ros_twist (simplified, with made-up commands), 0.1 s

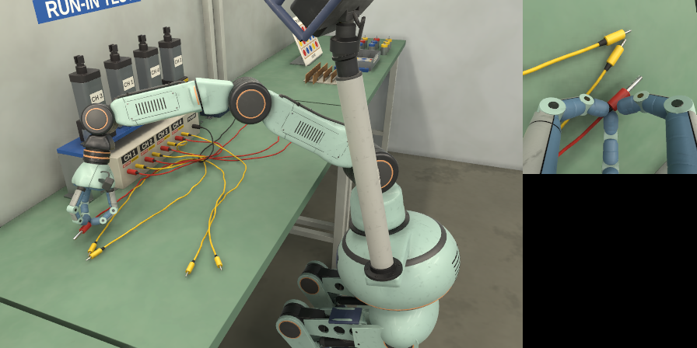R 552 447 29, 0 42 -91, 85 47 22, 9, tips 0 -10 132, 16 9 130, -7 5 132. Base. Camera -189 1077 631, 36 -80 -48, -92 -40 -3

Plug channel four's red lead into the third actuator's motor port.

twist: {linear: {x: 0.002, y: -0.003, z: 0.018}, angular: {x: 0.00, y: 0.00, z: 0.00}}
gripper: {position: 0.006}
thumb: {thumb_x: 0.000, thumb_y: 0.000, thumb_z: 0.000}
index: {index_x: 0.000, index_y: 0.000, index_z: 0.000}
middle: {middle_x: 0.000, middle_y: 0.000, middle_z: 0.000}
cmd_vel: {linear: {x: 0.000, y: 0.000}, angular: {z: 0.00}}
